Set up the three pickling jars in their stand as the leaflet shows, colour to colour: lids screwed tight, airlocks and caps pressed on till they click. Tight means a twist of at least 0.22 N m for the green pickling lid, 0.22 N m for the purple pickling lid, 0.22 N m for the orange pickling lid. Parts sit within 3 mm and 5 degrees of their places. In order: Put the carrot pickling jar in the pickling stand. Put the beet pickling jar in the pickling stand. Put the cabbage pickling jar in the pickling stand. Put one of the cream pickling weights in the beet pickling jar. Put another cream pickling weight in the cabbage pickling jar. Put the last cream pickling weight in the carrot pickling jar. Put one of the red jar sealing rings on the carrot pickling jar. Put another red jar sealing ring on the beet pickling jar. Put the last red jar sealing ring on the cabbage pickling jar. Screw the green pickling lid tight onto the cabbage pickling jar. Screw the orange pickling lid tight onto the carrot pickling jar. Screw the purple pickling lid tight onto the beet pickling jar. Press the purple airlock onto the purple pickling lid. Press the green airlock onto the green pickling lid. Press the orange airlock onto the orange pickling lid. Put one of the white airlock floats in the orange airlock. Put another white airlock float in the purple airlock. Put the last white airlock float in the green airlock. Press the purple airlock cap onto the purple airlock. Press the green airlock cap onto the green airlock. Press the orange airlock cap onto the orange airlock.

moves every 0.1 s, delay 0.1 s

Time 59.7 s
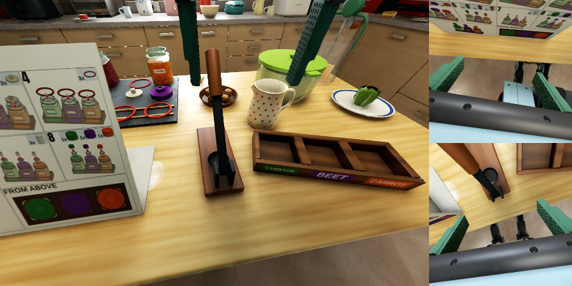C547 R512520292500600500600500500110e579501282 L417509262500600500600500500110e383479199 E500547

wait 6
R501500500
R506502501e507497497
R513504502e516494493
R525507503e527500493
R536510504
R545514504
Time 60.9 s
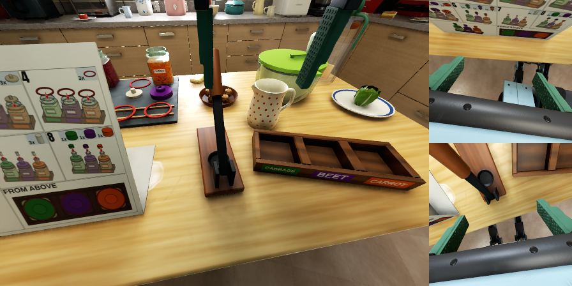C547 R518521293500600500600500500110e586500279 L417509262501600500600499500110e383479199 E500547

R549516503e544516489
R550517500e546510481
R549518498e546511477
R549519497e542517478
R548521496e540521477
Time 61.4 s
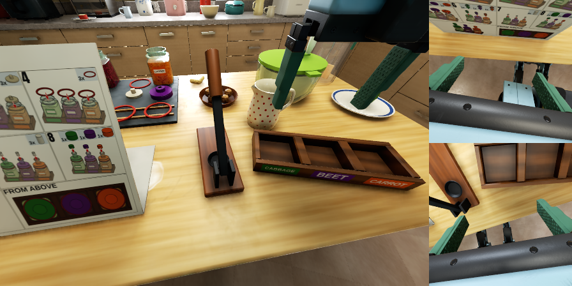C547 R543530293499600500600501500110e610508272 L417509262501600500600499500110e383479199 E500547

R547522493e538522474
R546522491e536522471
R546521488e534523468
R546521485e532521463
R545521482e529520460
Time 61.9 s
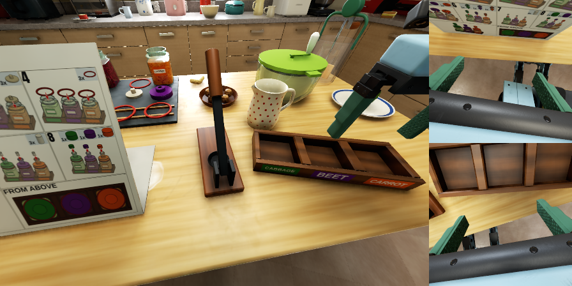C547 R569542289499600500600501500110e631520257 L417509262501600500600499500110e383479198 E500547

R544520480e527520456
R543518476e523518453
R542518473
R541516471
R540516469
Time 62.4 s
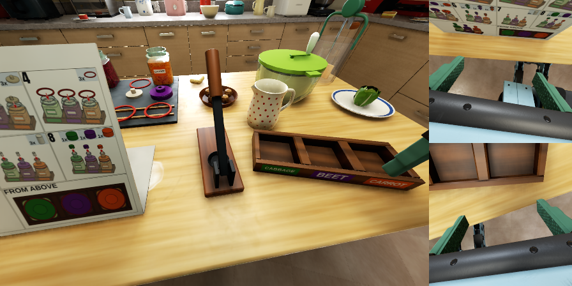C547 R593553278499600501600501500110e645531231 L417509262501600500600499500110e383479198 E500547

R537514469
R534513469499500499500
R529511473
R523509479
R516506486
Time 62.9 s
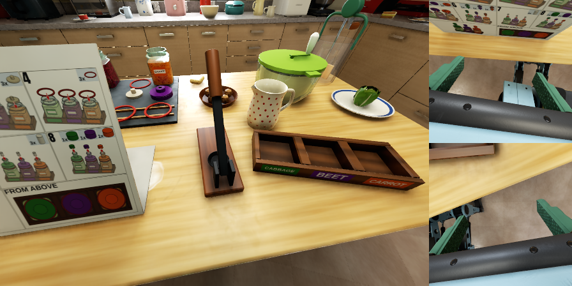C547 R612561261500600500600500500110e648539202 L417509262501600500600499500110e383479199 E500547

R509503492
R504501497
hold
R500500500500500500500
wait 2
R500497500e500495497 L500497500
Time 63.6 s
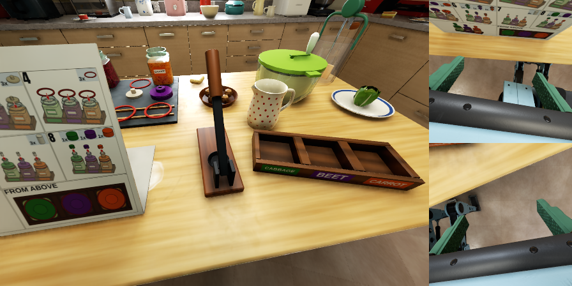C547 R617563257500600500600500500110e648541195 L417509262500600500600500500110e383479199 E500547

R500492500e499485495 L500492499e499494500
R500487500e499477494 L500487499e498489500
R500483499e499473494 L500483499e498484500
R500479500e499472495 L500479499e499480500
R500475500501500500500e500472497 L500475500501500500500e501478499
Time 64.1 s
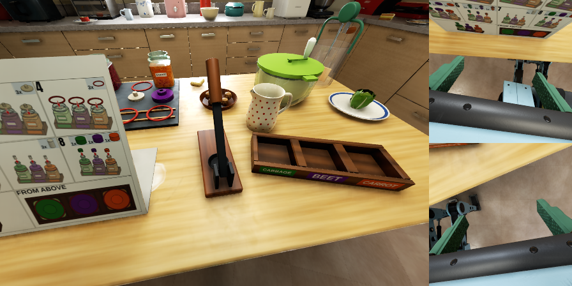C547 R617562259500600500600500500110e647537195 L417508264500600500600500500110e383480200 E500547

R500474500e500473498 L500474500e502477499
R500477500e500474498 L500477500e501478499
R500480500e500476498 L500480500e501479500
R500480500e500477499 L500480501e501479500
R500479500e500477499 L500480500e501479500
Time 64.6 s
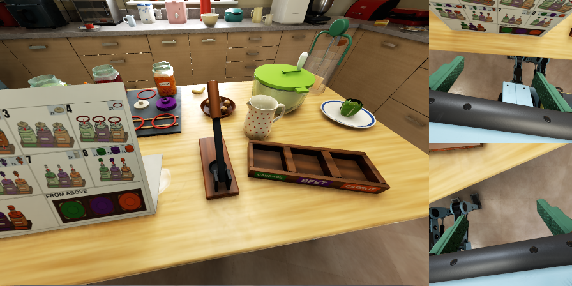C547 R617561262500600501600500500110e647535197 L417507267501600501600499500110e383480203 E500547

R500479501e500477500 L500479500e501479500
R500480500e500477499 L500479500e501479500
R500479500e500478499 L500479500e501479500
R500478500e500478500 L500478500e502479499
R500479500e500479500 L500480500e501479499
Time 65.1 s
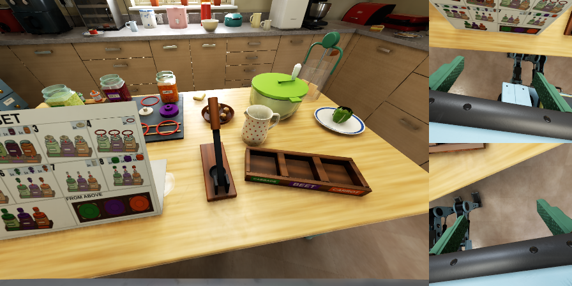C547 R617561265500600501600500500110e647534200 L417507270501600501600499501110e384480206 E500547

R500480500e500478499 L500480500e501479499
R500479500e500477499 L500479500e501479499
R500479500e500478499 L500479500e501479499
R500480500e500478499 L500479500e501479499
R500481500e500479499 L500480500e500479499
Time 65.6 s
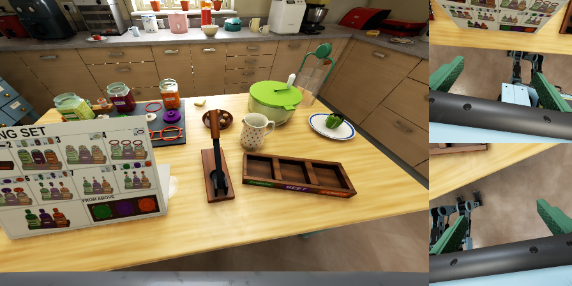C547 R617561268500600501600500500110e648533203 L417507273501600501600499501110e384480209 E500547

R500480500e500478499 L500480500e500478499
R500479500e500477499 L500480500e501477498
R500480500e500477498 L500481500e501477498
R500482500e500477498 L500482501e500478499
R500486500e500477497 L500486501e499478499
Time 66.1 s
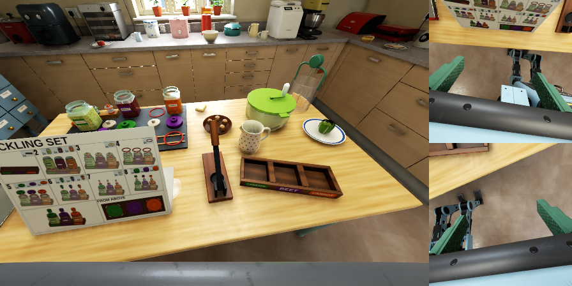C547 R617562273500600501600500500110e648533207 L417509278500600501600500501110e385480213 E500547

R500492501e500480497 L500492501e498483500
R500497501499500500500e500488498 L500497502499500500500e499492502
R500500500 L500500502
hold
hold
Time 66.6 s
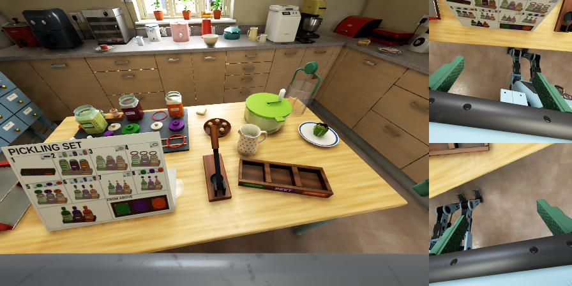C547 R617567277500600499600500500110e648533210 L417513283501600499600499501110e384481217 E500547

hold
hold
B501499498
B502497492
B504494484
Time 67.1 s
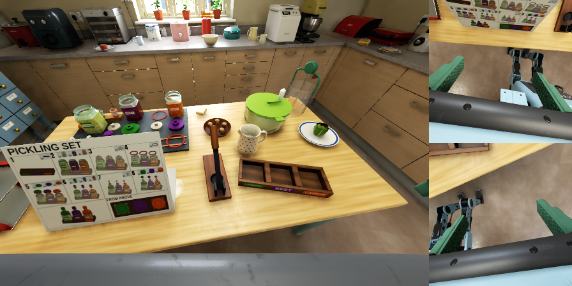C547 R617566277500600500600500500110e648533210 L417513282501600500600499501110e385481217 E500547

B505491476
B507489469
L501500500 B509486461
B510483455
B511481449
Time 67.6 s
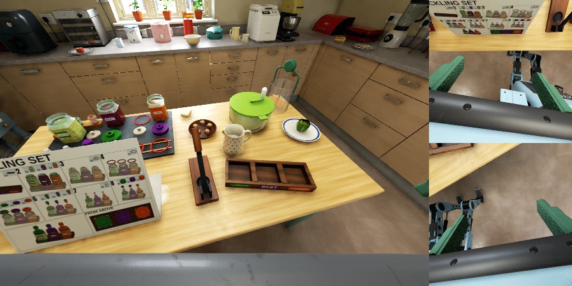C547 R617566277500600500600500500110e648533210 L417513282501600500600499501110e385481217 E500547

B513479443
B514477437
B514475432
B515473428
B516472425
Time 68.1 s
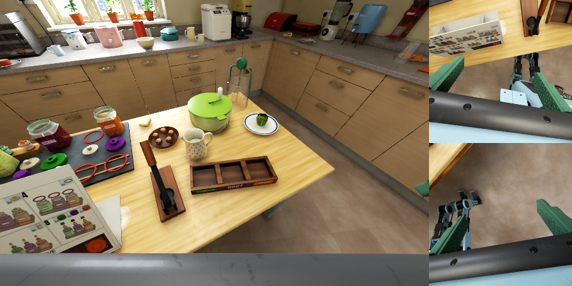C547 R617566277500600500600500500110e648533210 L417513282501600500600499501110e385481217 E500547

B517470421
B517469418
B518469418
B518469417
B517469416
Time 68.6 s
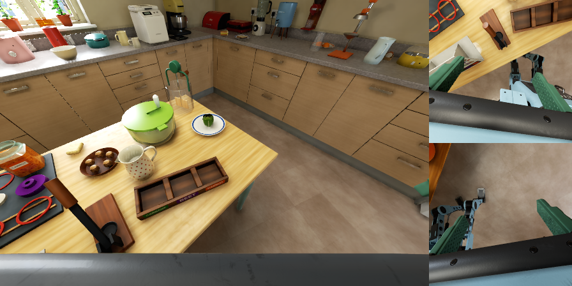C547 R617566277500600500600500500110e648533210 L417513282500600500600500501110e385481217 E500547

B517469416
B517469418
B517470421
B517471423
B516472426
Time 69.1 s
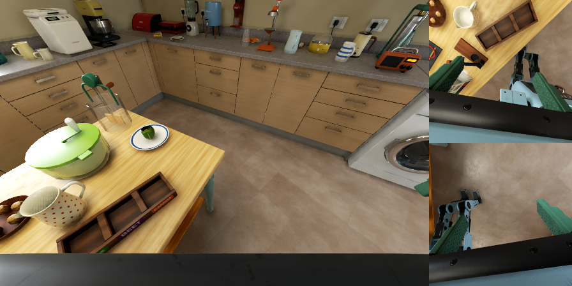C547 R617566277500600500600500500110e648533210 L417513282500600500600500501110e384481217 E500547

B515474429
B514476435
B513478440
B512480446
B511482452
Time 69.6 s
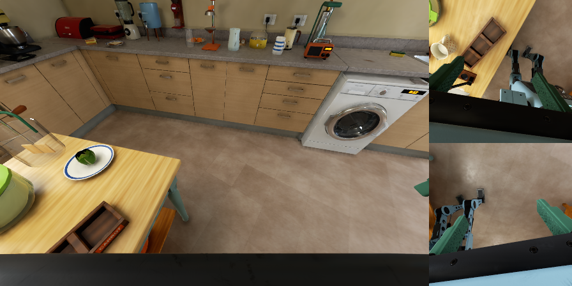C547 R617566277500600500600500500110e648533210 L417513282500600500600500501110e384481217 E500547

B509485458
B508488465
B506490472
B505492480
B503495488
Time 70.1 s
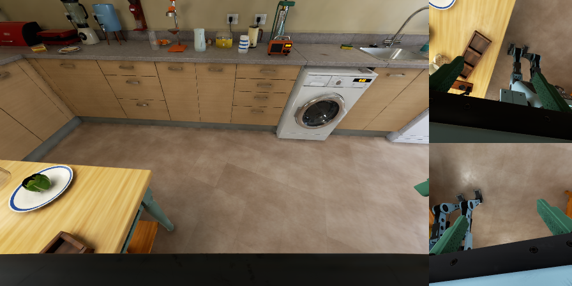C547 R617566277500600500600500500110e648533210 L417513282500600500600500501110e384481217 E500547

hold
hold
hold
B503499499
B511495499
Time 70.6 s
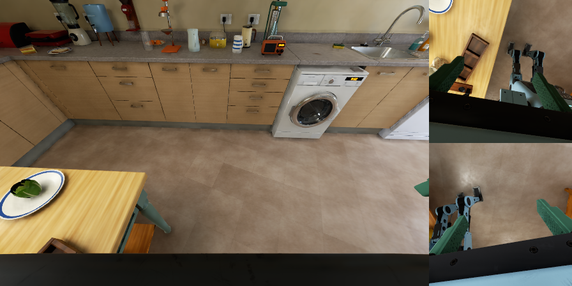C547 R617566277500600500600500500110e648533210 L417513282501600500600499501110e385481217 E500547

B522491500
B533487500
B543483500
B551480500
B556478500
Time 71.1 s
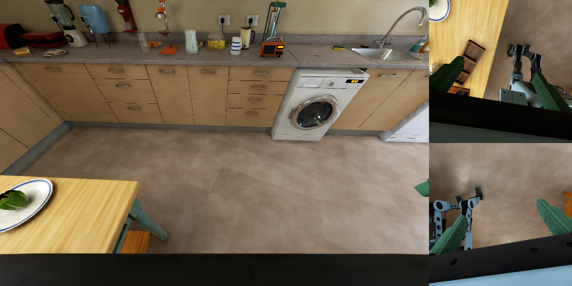C547 R617566277500600500600500500110e648533210 L417513282501600500600499501110e385481217 E500547

B559477500
B560477500
B558478500
B554479501
B548481501
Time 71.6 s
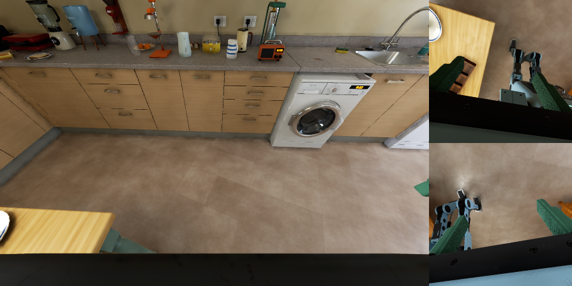C548 R617566277500600500600500500110e648533209 L417513282500600500600500501110e384481216 E500547

B540484500
B530488500
B519492500
B508497500
B503499502
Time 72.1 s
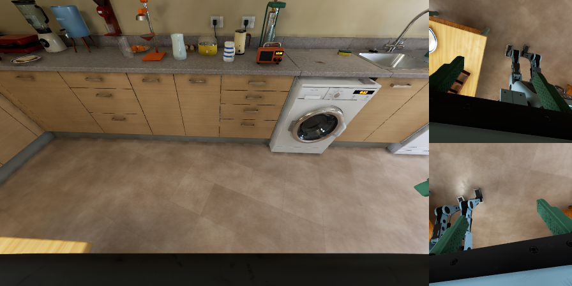C548 R617566277500600499600500500110e647533209 L417513282500600500600500501110e384481216 E500547

B505498507
B511496513
B517494519
B521492524
B525491529
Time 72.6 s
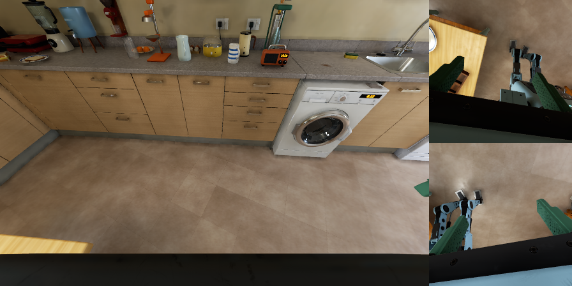C547 R617566277500600500600500500110e648533210 L417513282501600500600499501110e384481217 E500547

B530490534
B534488540
B538487545
B542486549
B546485554
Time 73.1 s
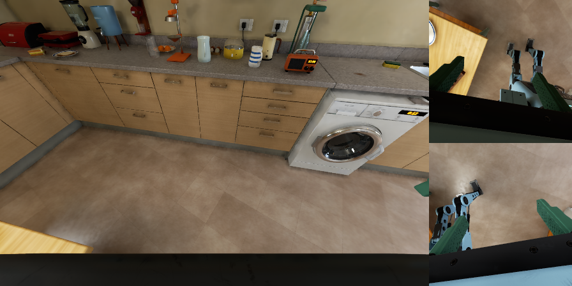C547 R617566277500600500600500500110e648533210 L417513282501600500600499501110e384481217 E500547

B549484558
B553483562
B556482566
B559481569
B561480571
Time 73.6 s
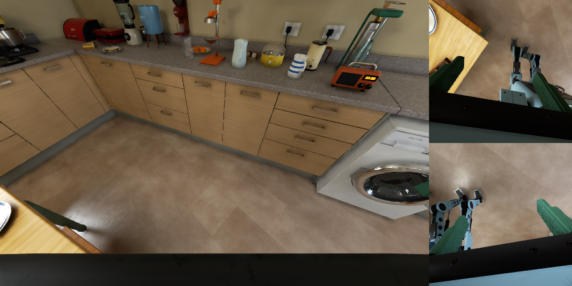C547 R617566277500600500600500500110e648533210 L417513282501600500600499501110e384481217 E500547

B564480574
B566480577
B568479580
B569479581
B570479581
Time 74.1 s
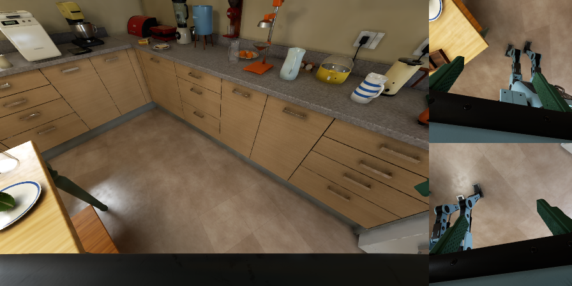C547 R617566277500600500600500500110e648533210 L417513282501600500600499501110e384481217 E500547

B571479582
B571478583
B570478583
B572478584
B571479582
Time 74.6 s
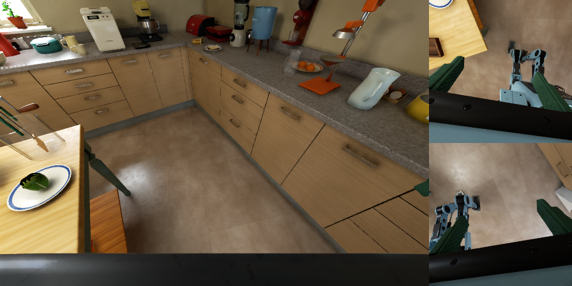C547 R617566277500600500600500500110e647533210 L417513282501600500600499501110e384481217 E500547

B570479581
B568479580
B567480578
B565480576
B563480574
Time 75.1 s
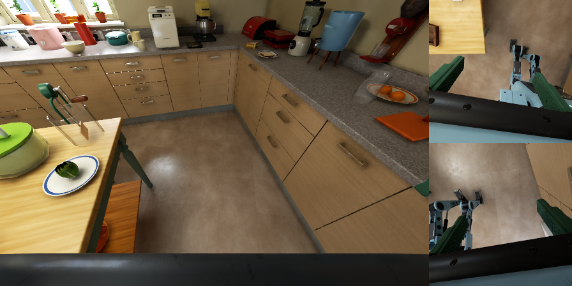C547 R617566277500600500600500500110e647533210 L417513282501600500600499501110e384481217 E500547

B560481571
B558482567
B555482564
B552483561
B548484557
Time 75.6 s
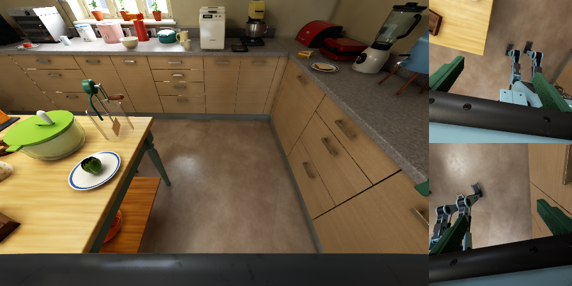C547 R617566277500600500600500500110e648533210 L417513282501600500600499501110e384481217 E500547

B544485552
B541486548
B536488543
B532489538
B528490533
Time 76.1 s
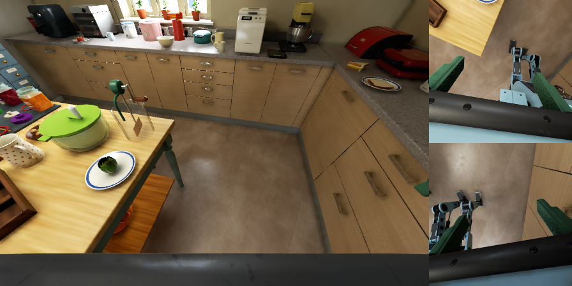C547 R617566277500600500600500500110e647533210 L417513282501600500600499501110e384481217 E500547

B524491528
B519493523
B514495517
B509496511
B504498505
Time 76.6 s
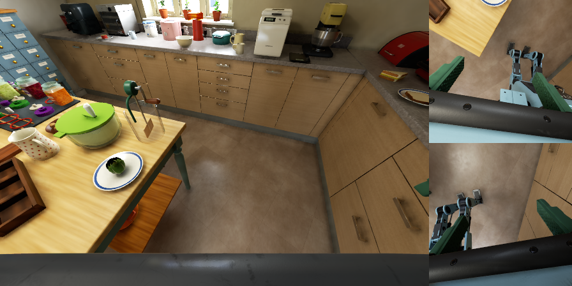C548 R617566277500600500600500500110e647533210 L417513282500600500600500501110e384481216 E500547

B503499502
B506498500
B512495501
B519493501
B525490501
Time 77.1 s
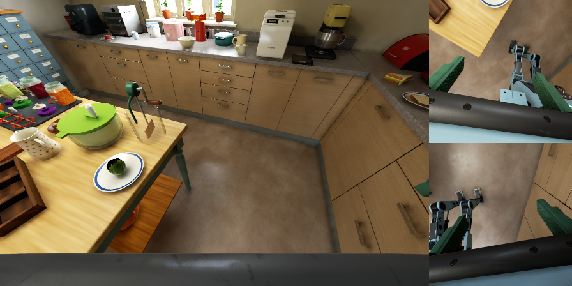C547 R617566277500600500600500500110e648533211 L417513282501600500600499501110e385481218 E500547

B531488501
B536486502
B542484503
B546482503
B551480503
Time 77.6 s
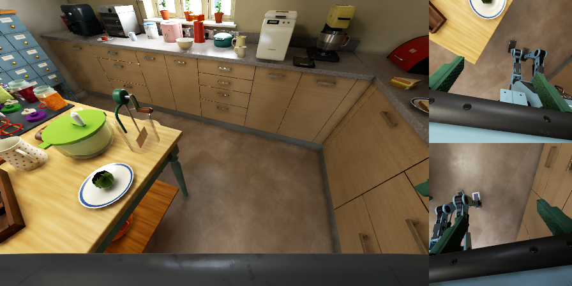C547 R617566277500600500600500500110e648533210 L417513282501600500600499501110e385481217 E500547

B554479503
B558477503
B561476503
B563475503
B565475503
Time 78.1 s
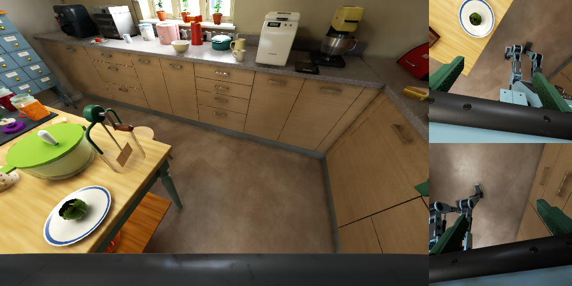C547 R617566277500600500600500500110e648533210 L417513282501600500600499501110e385481217 E500547

B567474504
B568474504
B568473504
B567474503
B567474503
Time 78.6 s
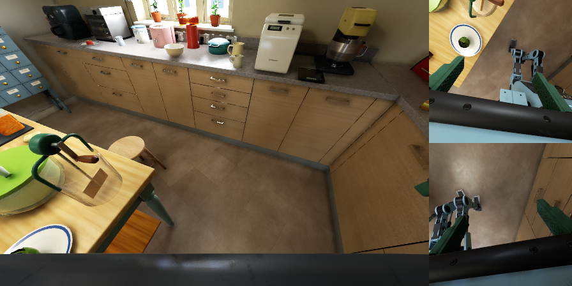C547 R617566277500600500600500500110e648533210 L417513282501600500600499501110e384481217 E500547

B565475503
B564475504
B561476503
B557477503
B554479503
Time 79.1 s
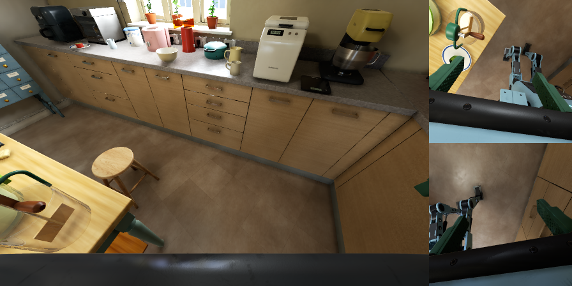C548 R617566277500600500600500500110e648533210 L417513282500600500600500501110e384481216 E500547

B550481503
B545483502
B541484502
B536486502
B530488502
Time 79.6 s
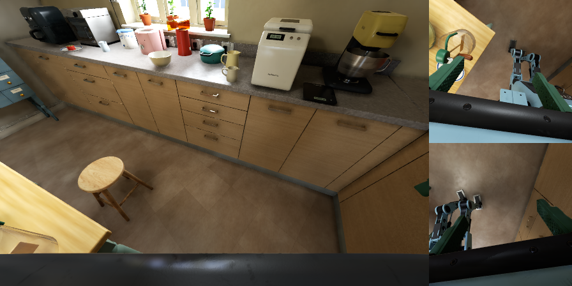C548 R617566277500600500600500500110e648533210 L417513282500600500600500501110e384481217 E500547

B524491501
B518493501
B512495501
hold
hold
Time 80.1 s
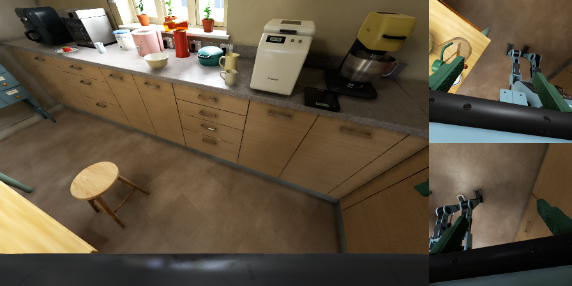C548 R617566277500600500600500500110e648533210 L417513282500600500600500501110e384481216 E500547

hold
hold
hold
hold
hold
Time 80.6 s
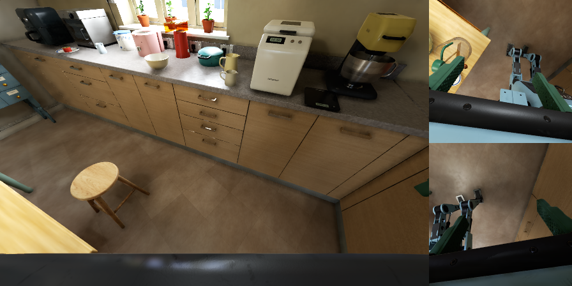C547 R617566277500600500600500500110e648533210 L417513282500600500600500501110e385481217 E500547

hold
hold
hold
R500500499494500500500 L500500499494500500500
R500500497488500500500 L500500497488500500500
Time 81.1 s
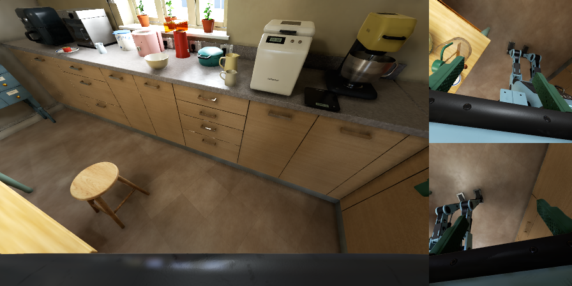C547 R617566277500600500600500500110e648533210 L417513282500600500600500501110e384481217 E500547

R500500498489500500500 L501500499489500500500
R500500499492500500500e500502513 L501500499492500500500e502499512
R500500497493500500500e500497507 L500499497494500500500
R500501496494500500500e499493505 L499500497494500500500e499502510
R501500498495500500500e499491503 L500500499494500500500
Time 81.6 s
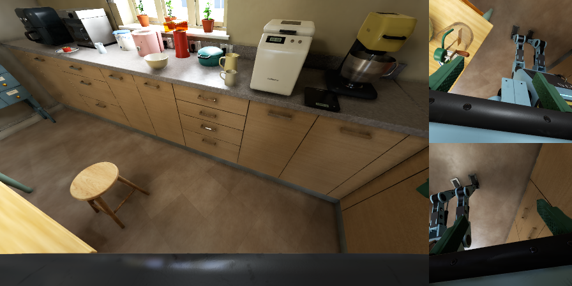C547 R617566276500598483600500500110e648536219 L417512281501599483600500501110e387479223 E500547

R500500500496500500500e499493504
hold
hold
hold
hold
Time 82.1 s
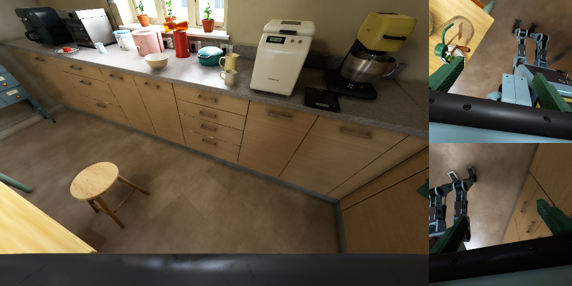C547 R617566275500597477600500500110e648533220 L417512281500597478600500501110e387479226 E500547

R500494500501500500500e500495499 L500495498e499497499
R500485500e500487497 L500485497501500500500e500487496
R500477499501500500500e500479497 L500476496e502477493
R501475498501500500500e499468494 L501474497501500500500e504472493
R501479499e497458491 L501479500e505473496
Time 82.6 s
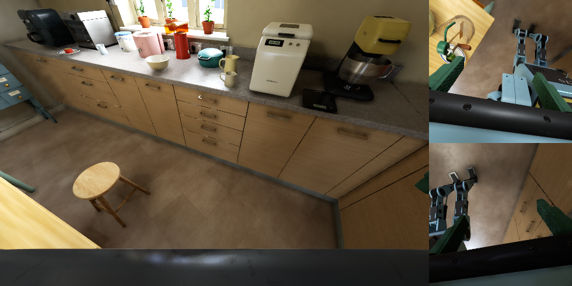C547 R617565278500598479600500500110e648533223 L417511283501598479600500501110e387480227 E500547

R500486501e495454492 L500486503e505476499
R499496502498500500500 L499497506498500500500e503487504
R500502502 L499503506
hold
hold
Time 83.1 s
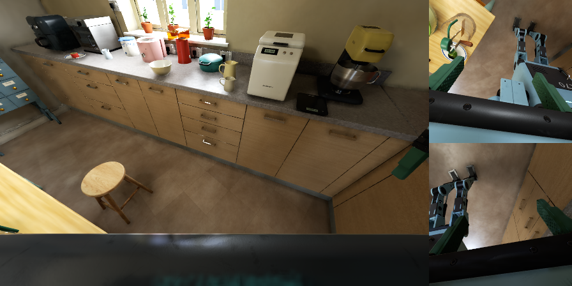C547 R617569287500597477600500500110e646525229 L417516293501597477600500501110e389480236 E500547

hold
hold
L500500500 B498501500
B494503500
B488506499
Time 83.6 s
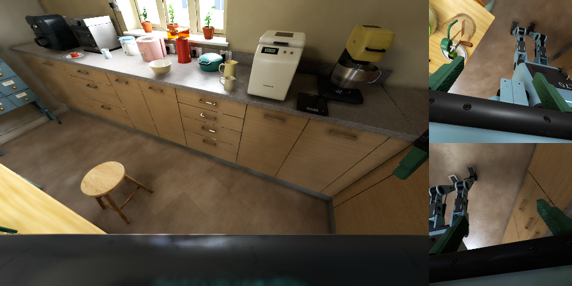C547 R617569287500597477600500500110e646525228 L417515292501597478600500501110e389480235 E500547

B481509499
B475512499
B470515499
B465518499
B460520498
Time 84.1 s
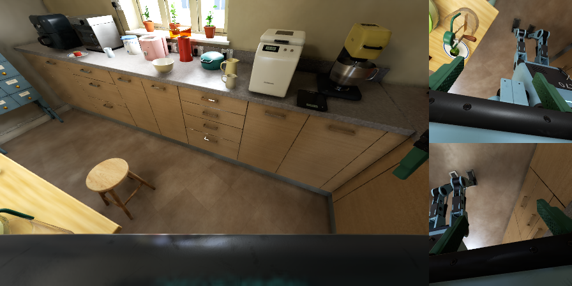C547 R617569287500597477600500500110e646525228 L417515292500597478600500501110e389480235 E500547

B455522498
R499499498 B451524498
B447527498
B444528497
B442529497
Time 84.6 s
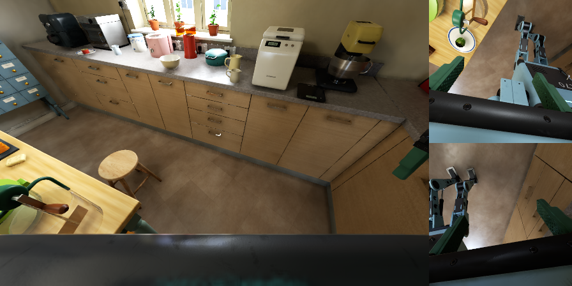C547 R617569287500597477600500500110e646525228 L417515292500597477600500501110e389480235 E500547

B439531498
B437532498
B435532497
B435532497
B435532497
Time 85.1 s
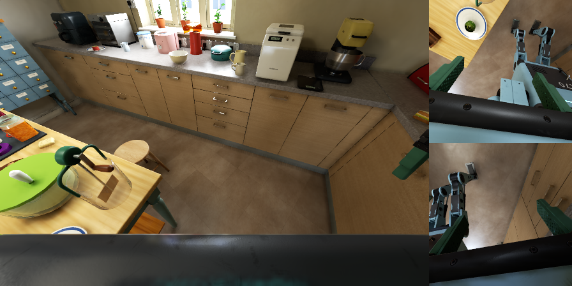C547 R617569287500597477600500500110e646525228 L417515292501597478600500501110e389480235 E500547

B435532497
B436532497
B438531498
B440530498
B443529498
